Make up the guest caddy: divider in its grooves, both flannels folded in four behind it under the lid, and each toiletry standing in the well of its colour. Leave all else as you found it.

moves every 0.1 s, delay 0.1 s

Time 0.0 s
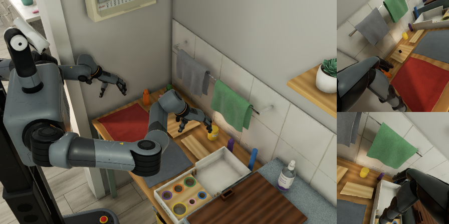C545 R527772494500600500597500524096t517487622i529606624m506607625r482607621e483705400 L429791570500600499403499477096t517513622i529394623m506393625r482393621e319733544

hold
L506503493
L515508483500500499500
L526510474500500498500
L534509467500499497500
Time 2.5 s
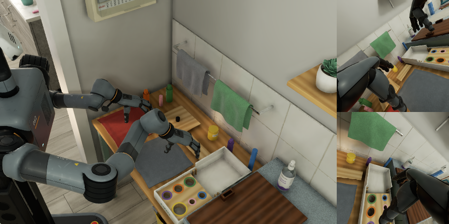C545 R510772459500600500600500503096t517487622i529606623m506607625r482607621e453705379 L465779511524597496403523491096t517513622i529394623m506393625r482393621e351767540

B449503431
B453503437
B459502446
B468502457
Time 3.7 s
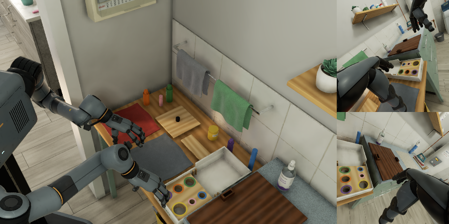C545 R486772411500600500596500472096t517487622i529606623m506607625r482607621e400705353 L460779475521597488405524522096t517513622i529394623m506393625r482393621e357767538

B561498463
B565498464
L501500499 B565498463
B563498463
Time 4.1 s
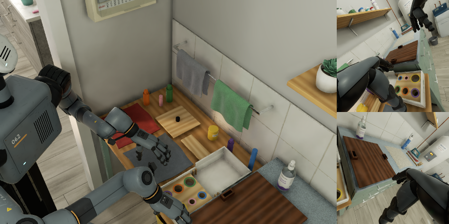C545 R506772386500600500592500462096t517487622i529606623m506607625r482607621e414705338 L487779452520597486408523532096t517513622i529394623m506393625r482393621e389767527

B560498465
B553498469
B545498475
B534499482
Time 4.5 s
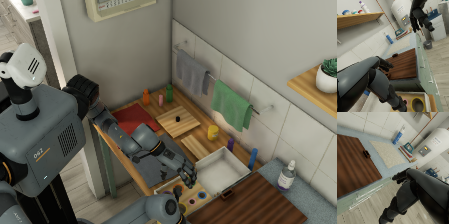C545 R522773360500600500588501452096t517487622i529606623m506607625r482607621e425705322 L510779428518597485412523541096t517513622i529394623m506393625r482393621e421767512

R498498503 L498499503 B523499490
B510499496
R497497503 L497498503 B502499503
B500499512
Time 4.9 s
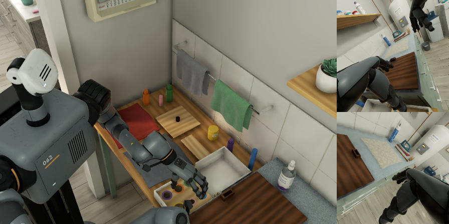C545 R528773352499600501586501450096t517487622i529606623m506607625r482607621e430705315 L517779420517597484413523544096t517513622i529394623m506393625r482393621e434767505

B501499522
R502501500 L501501500 B502499531
B502500538
L501500501 B503500546
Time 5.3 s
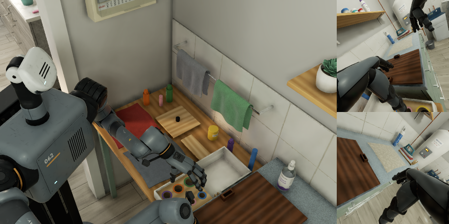C545 R532772362500600500590500456096t517487622i529606623m506607625r482607621e437705317 L517779429519597485410523538096t517513622i529394623m506393625r482393621e430767508

R499499502 L499499502 B503500553
B503500560
B504500566
R500500501 B505500570
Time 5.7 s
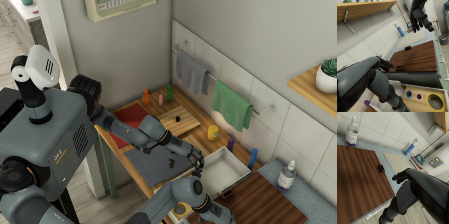C545 R543772386500600500596500471096t517487622i529606623m506607625r482607621e455705325 L516779450521597489405523523096t517513622i529394623m506393625r482393621e418767512

B505500575
R501500501 B505500578
L499500501 B505500582
R499499501 B505500584
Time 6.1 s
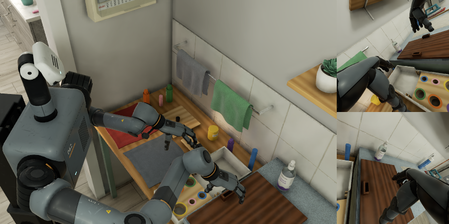C545 R551772420500600500600500493096t517487622i529606623m506607625r482607621e478705341 L511779476523597494403523501096t517513622i529394623m506393625r482393621e401767515

B505500584
B505500582
B505500580
B505500578
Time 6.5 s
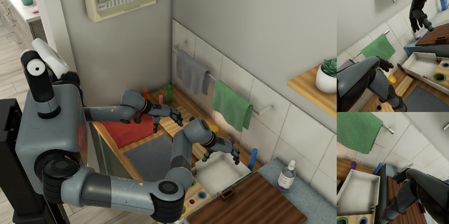C545 R550772459500600500598500518096t517487622i529606623m506607625r482607621e499705364 L497779504524597499406523477096t517513622i529394623m506393625r482393621e381767514

B505500575
B505500571
B504500566
B504500558
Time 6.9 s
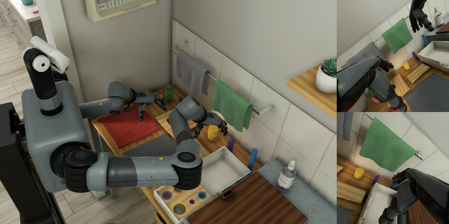C545 R541772492500600500592500539096t517487622i529606623m506607625r482607621e513705389 L480779524524597505413523457096t517513622i529394623m506393625r482393621e364767509

L500499499 B504500551
R500500498 B503500543
R501500498 B502500536
L500500499 B502499527
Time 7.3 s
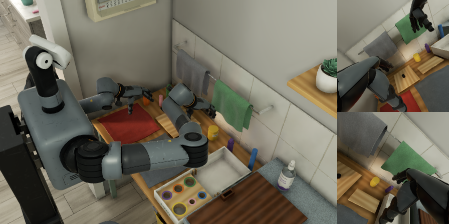C545 R531772513500600500585500553096t517487622i529606623m506607625r482607621e519705408 L466779536523597508420523444096t517513622i529394623m506393625r482393621e353767503

B502499518
R501500498 L501500499 B501499509
hold
hold
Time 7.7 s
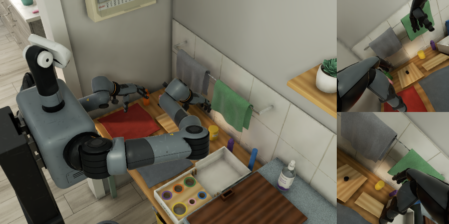C545 R528772519500600500582500557096t517487622i529606623m506607625r482607621e520705416 L461779539522597509423523440096t517513622i529394623m506393625r482393621e349767500

R500499500
hold
L500500500
hold
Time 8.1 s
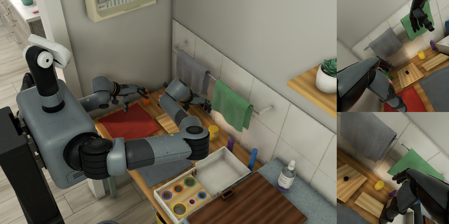C545 R528772519500600500583500556096t517487622i529606623m506607625r482607621e520705415 L462779539522597509423523441096t517513622i529394623m506393625r482393621e350767500

hold
B500500500
R500505500e500505500 L500505500e500505500
R500512500e500512500 L500512500e500512500
R500520500e500519500 L500519500e500518500
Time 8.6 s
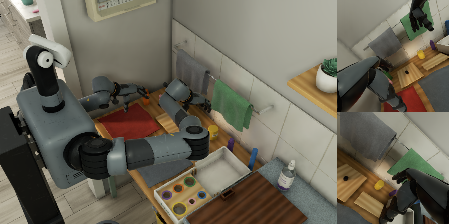C545 R528773519500600500583500556096t517487622i529606623m506607625r482607621e520706415 L462780538522597509423523441096t517513622i529394623m506393625r482393621e350768500

R500524500e500523500 L500524500e499520498
R500525500e500523500 L500526500e498520498
R500522500e500521500 L500522500e499520499
R499520500e500520500 L499519500e500520500
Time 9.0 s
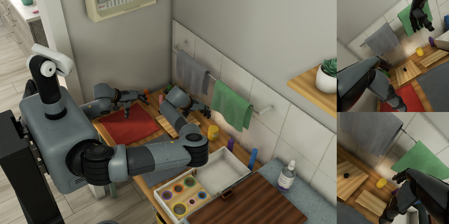C545 R528783519500600500583500556096t517487622i529606623m506607625r482607621e520715415 L462790538522597509423523441096t517513622i529394623m506393625r482393621e349776500

R499519500e500520500 L500519500e500520500
R500519500e500520500 L500520500e500520500
R500519500e500519500 L500519500e500520500
R500519500e500519500 L500518500e500520501
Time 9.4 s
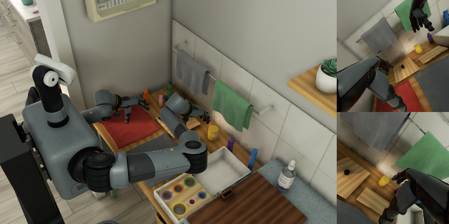C545 R528792519500600500583500556096t517487622i529606623m506607625r482607621e520724416 L462798538522597509423523441096t517513622i529394623m506393625r482393621e349785499

R500515500e500517499 L500515500e501520502
R500508500e501511499 L500508500e502515503
hold
hold
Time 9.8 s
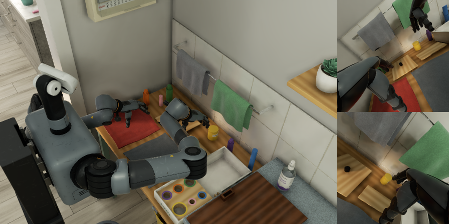C545 R528798519500600500582500557096t517487622i529606623m506607625r482607621e520731415 L462805539522597509423523441096t517513622i529394623m506393625r482393621e350793500

hold
hold
R508507493t500501500i500499500m500499500r500499500 Lt500499500i500501500m500501500r500501500
R517515487t500504501i500496501m500495500r500495500 Lt500494502i499506501m500507500r501507500
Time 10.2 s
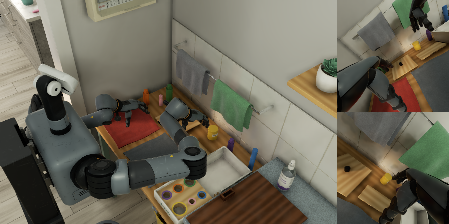C545 R528798519500600500583500557096t517487622i529606623m506607625r482607621e520731415 L462804539522597509423523441096t517513622i529394623m506393625r482393621e350793500

R525524482i500495501 L500500499t500489501i499511501m500512500r501512500
R526531481501500501500t500505501i499495501m500495500r500495500 Lt500485501i499514501m500512500r501512500
R518538490t500506501m500500501r500497500e499517494 Lt500488500i499512500m500512500r501512500
R507540501501500500500t500510502i500496501m500499500e496519507 Lt500489500i499511500m500512500r501512500
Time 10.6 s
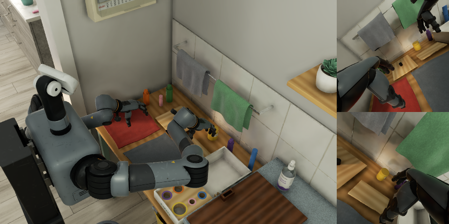C545 R537807512499600500583501556093t517492623i528600625m506602625r483601621e521735409 L462804538522597509423523441079t517501624i528406625m506404625r483405621e350793500

R498533508501500500500t500502501i500499500r500499500 Lt500488500i499511500m500512500r501512500
R494521509t500498500m500497500 Lt500487500i499512500m500512500r501512500
R495510506m500498500 Lt500489500i499510500m500511500r501511500
R497504502 Lt500499500i500501500m500501500r501506500
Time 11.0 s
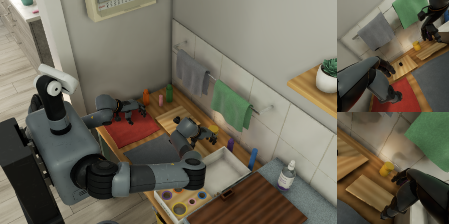C545 R538821514498600501583501556086t517496624i528598625m506601625r483599621e519742413 L462804539522597509423523441050t517486624i526421625m506420625r484420621e350793500

Lt500494499i500504499m500502499r500503500
Lt500498500i500502500m500503500
Lt500498500i500503500m500502500
Lt500493499i500506500m500503500
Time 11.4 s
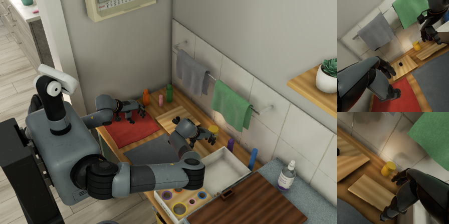C545 R537822515499600501583500556088t517495624i528598625m506599625r483599621e519743413 L462804538522597509423523441037t517480623i526427624m506425624r485426621e350793500

R500501501 Lt500499500i500501500m500501500
R497509505 Lt500501500i500498500
R494517509
R494522510
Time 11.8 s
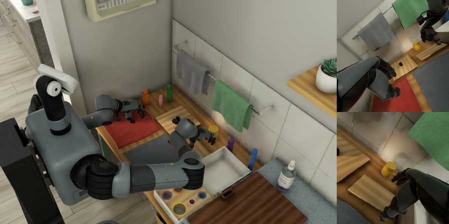C545 R537824516499600502583500556088t517495624i528598625m506599625r483599621e518744415 L462804538522597509423523441033t517478623i526429625m506427624r485426621e350793500

R495522508
R496521505
R498518502e495508506
R499511500
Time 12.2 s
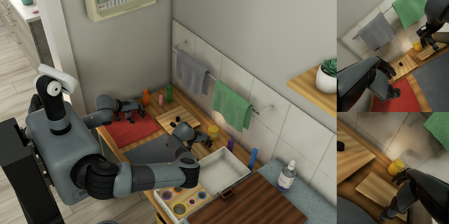C545 R535833519498600501583501557088t517495624i528598625m506599625r483599621e515751419 L462804539522597509423523441036t517479623i526427625m506427624r485426621e350793500

hold
hold
Rt500502500i500498500m500498500r500497500
Rt500504500i500496500m500495500r500495500
Ri500496500r500495500
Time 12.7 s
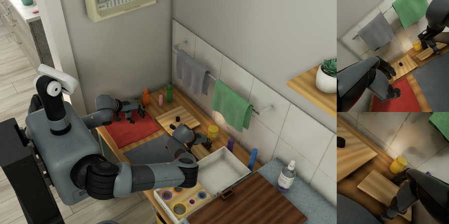C545 R534836519499600501583500556086t517495624i528598625m506599625r483599621e514752420 L462804538522597509423523441036t517479623i526427625m506427624r485426621e350793500

Rt500503500i500496500m500495500r500495500
Rt500503500i500496500m500495500r500495500
Rt500503500i500496500m500495500r500495500
Rt500503500i500496500m500495500r500495500
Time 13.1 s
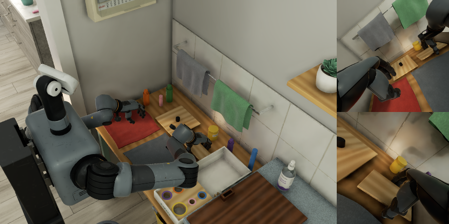C545 R534836519499600502583500556076t517500624i528592625m506592625r483592621e514752420 L462804538522597509423523441036t517479623i526427625m506427624r485426621e350793500

Rt500503500i500496500m500495500r500495500
Ri500496500m500495500r500495500
Rt499498500i500496500m500495500r500495500
Ri500496500m500501500r500499500
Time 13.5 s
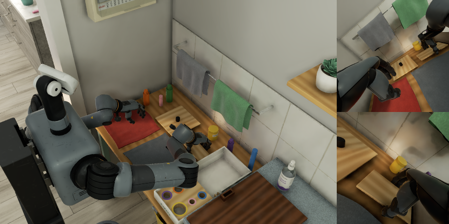C545 R534836519499600502583500556068t517503624i527588625m506587625r484586621e514752420 L462804538522597509423523441036t517479623i526427625m506427624r485426621e350793500

Rt500505500i500499500m500500499
Rt501513500i500497500m500498499r500499500
Rt501517500i500494500m500496499r500498500
R500498500t501514500m500496500 L502499500
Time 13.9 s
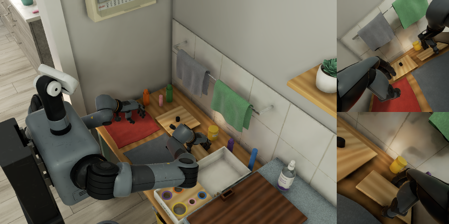C545 R534836519499600501583500556067t517503624i527586625m506586624r484585621e514752420 L462804538522597509423523441036t517479623i526427625m506427624r485426621e350793500

R499490499t500514500i499491500m500494500 L511493499497500501500
R495481498r500497500 L522485498494501503500
R484479495 L534478497492502505500
R472481491 L543473497490502506500
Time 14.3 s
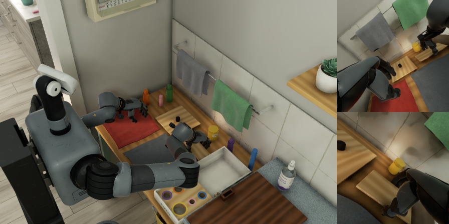C545 R533832519499600502583500556065t517504624i527585625m506585625r484585621e516750419 L466801538520598505422519440036t517479623i526427625m506427624r485426621e357795505

R462483488500500500500e505493490 L547470496488502506500
R458483485501500498500e505492490 L548469495487502506500
R466479482502499494500 L548472494486502507500
R478474481503497489500 L550473493485503507500
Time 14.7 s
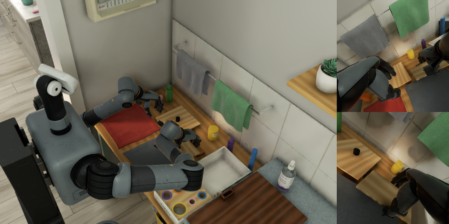C545 R519824514500600503583498556065t517503624i527585625m506585625r484585621e518746414 L486790536511599487419501441036t517479623i526427625m506427624r485427621e388795519

R497475483504497486500 L551475492485503507500
R511477485504497485500 L550478491485503508500
R517478487504496484500e505487483 L548482490484503508500
R518478488505496484500e504488484 L546484490484503508500e546463504
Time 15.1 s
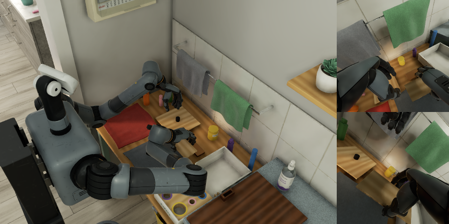C545 R517813506519598509578479559065t517503624i527585625m506585625r484585621e520743406 L507779532497593464418478447036t517479623i526427625m506427624r485427621e418784524

R517478490505496484500e503491485 L543487490485502507500e538460507
R515478491505497484500e502492487 L539489491486502506500e531460507
R513478494505497484500 L530492493489501505500e522467506
R512478496505496484500t501515500 L519495496493500503500e514478503
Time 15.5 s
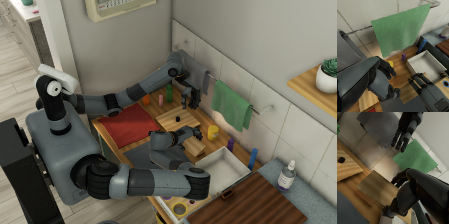C545 R525803502542589518567456561065t517503624i527585625m506585625r484585621e522738400 L526773527484581444420456459036t517479623i526427625m506427624r485427621e436766526

R510478499505496483500 L509498499496500500500
R508477501505497484500 L503500500499500499500
R507478503505497484500
R506477506505496484500e500496504
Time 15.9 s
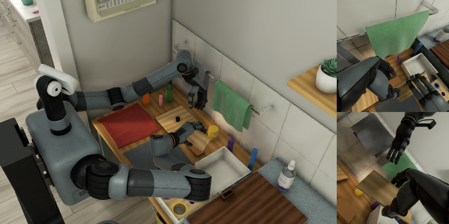C545 R530793502560575528550437560065t517503624i527585625m506585625r484585621e522736397 L531771525481576438421451463036t517479623i526427625m506427624r485427621e440760526

R504478508505496484500e501493506
R503480509505497485500
R502484508504498489500
R501489505502498493500
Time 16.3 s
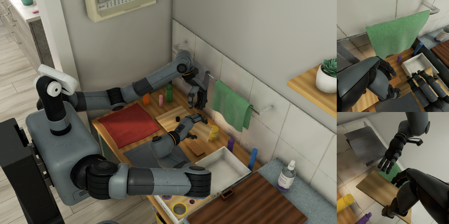C545 R533783505574556537530423556065t517503624i527585625m506585625r484585621e522735400 L531772525482577439421451463036t517479623i526427625m506427624r485427621e440761526

R500495502501499496500
R500498501
hold
hold
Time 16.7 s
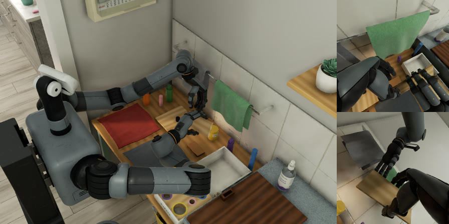C545 R533779507578550539524420555065t517503624i527585625m506585625r484585621e522734401 L531771525482577439421451462036t517479623i526427625m506427624r485427621e440760526

hold
L500503495501501499500
L501508490502503499500
L500511486502503499500
L499513486502503499500
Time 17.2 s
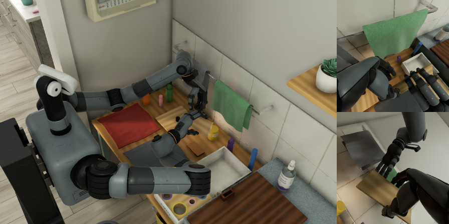C545 R533779507577550539524420555065t517503624i527585625m506585625r484585621e522734401 L531773524481578440420452463036t517479623i526427625m506427624r485427621e440762526

L498512489
L497511492e493506502
L498506495
hold
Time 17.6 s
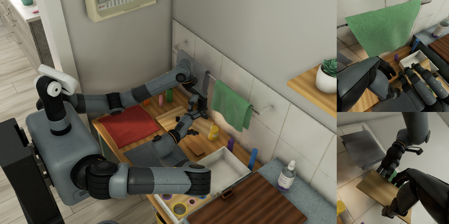C545 R533779507577550539524420555065t517503624i527585625m506585625r484585621e522734401 L530778519480579442419454465036t517479623i526427625m506427624r485427621e438766525

hold
Lt500498500i500503500m500502500r500503500
Lt500496500i500505500m500505500r500505500
Lt500496500r500505500
Lt500496500i500505500m500505500r500505500
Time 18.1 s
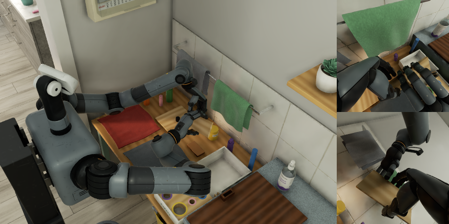C545 R533779507577550539524420555065t517503624i527585625m506585625r484585621e522734401 L530779518480579442419454465032t517477623i526429625m506429624r485429621e437766525

Lt500497500i500505500m500505500r500505500
Lt500497500i500505500m500505500r500505500
Lt500496500i500505500m500505500r500505500
Li500505500m500505500r500505500
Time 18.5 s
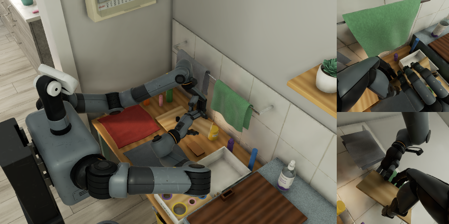C545 R533779507577550539524420555065t517503624i527585625m506585625r484585621e522734401 L530779518480579442419454465021t517473623i525435625m506436624r486436621e437766525

Lt500496500i500505500m500505500r500505500
Lt500496500i499505500m500505500r500506500
Lt500496500i499505500m500505500r501506500
Lt500496500i499506500m500505500r501506500
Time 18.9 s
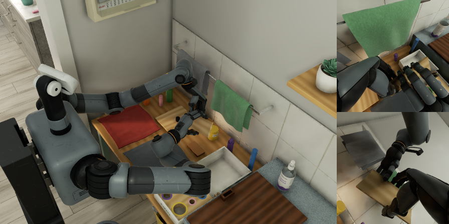C545 R533779507577550539524420555065t517503624i527585625m506585625r484585621e522734401 L530779518480579442419454465011t517469623i525441625m506442625r486442621e437766525

Lt500496500i500501500m500505500
Lt500499500i500502499m500501500r500504500
Lt500493498i500505498m500501499r500504499
Lt501486496i499509497m500502498
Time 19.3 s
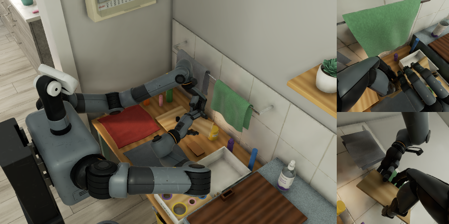C545 R533779507577550539524420555065t517503624i527585625m506585625r484584621e522734401 L530779518480579442419454465005t517467624i524444625m506446625r487447622e438766525

Lt501483494i499510496m500504498r500503498
Rt502516500 Lm500504498
Lt502483494i499511496m500505498
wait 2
Rt500508501i500496500m500498500r500499500 Lr500502499
Rt499500500i500499500m500501500r500501500
Rt500499500i500501500
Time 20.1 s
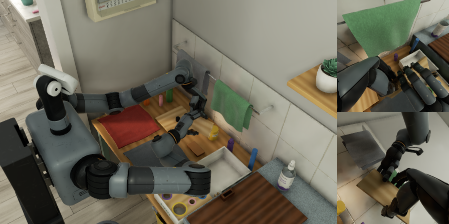C545 R533779507577550539524420555066t518502624i527585625m506585625r484584621e522734401 L530779518480579442419454465003t517465623i524445625m506446624r487448621e438766525

Rt500499500i500502500m500502500r500502500
Rt500499500i500503500m500502500r500503500
Rt500498500i500503500m500503500r500504500
Rt500492500i501510500m500511500r499512500
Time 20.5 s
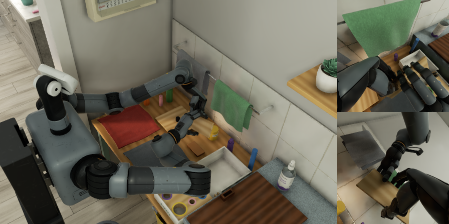C545 R533779507577550539524420555071t518500624i527588625m506587625r484587621e522734401 L530779518480579442419454465003t517465623i524445625m506447624r487448621e437766525

Rt499491499i501510500m500512500r499512500
Rt499495500i501508500r499509500
Rt499500500
R494496496
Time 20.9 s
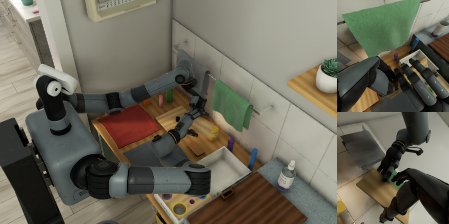C545 R533779507577550539524420555091t517492623i528599625m506599625r483599621e522734401 L530779518480579442419454465003t517465623i524445625m506447624r487448621e437766525

R483489491
R485490480500501501500t500501500
R499499466500503502500e500494475
R512509458501504503500e499492468 L505501494
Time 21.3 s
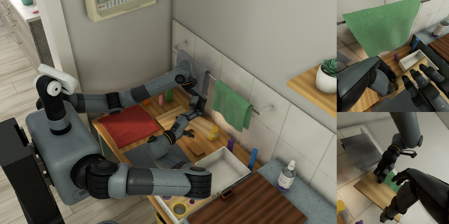C545 R528776501577551538525420555090t517493624i528599625m506599625r483600621e522733397 L530779518480579442419454465003t517465623i524445625m506447624r487448621e437766525

R519516456501505505500 L514504484501500499500e505494499
R515523458501508507500 L522506474502500499500e509490498
R504529459502511509500 L528508466503500499500e514483496
R491533462502512510500 L532509461502500498500e517478495
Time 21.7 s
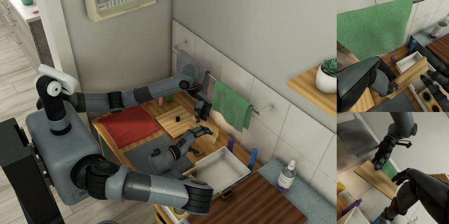C545 R535785482576557531538422550090t517493623i528599625m506599625r483600621e521732384 L537781510481580444418455464003t517465623i524445625m506447624r487448621e440763524

R483534466502513511500 L533509461502500498500e519474492
R478536468501514512500 L532509460503499498500e521478481
R478535469501514511500 L530509459504499497500e521485472
R478534470502513511500 L522509455507500496500
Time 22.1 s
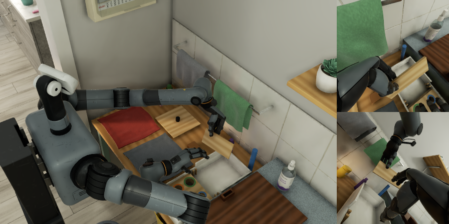C545 R527800466570569519559429539090t517493623i528599625m506599625r483600621e519741379 L551785493482583447418458462003t517465623i524445625m506447624r487448621e449753519

R481532472502512510500 L510508454511500494500
R483525477501510508500 L496505458514499492500
R488518483500507506500 L480502469515499492500
R493510491500504504500 L468499478515500492500e484514521
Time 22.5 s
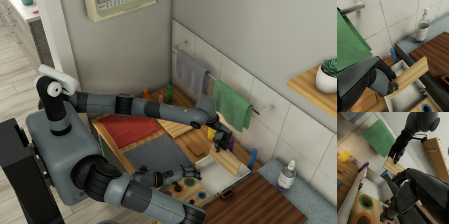C545 R519813454562577510573437526090t517493623i528599625m506599625r483600621e516751377 L554789476490592463415473456003t517465623i524445625m506447624r487448621e452754510

R497504497 L460499483515500492500e484509526
R499501500 L459501487515500493500e485510520
L462505489514500494500e487511513
L473514492511500495500
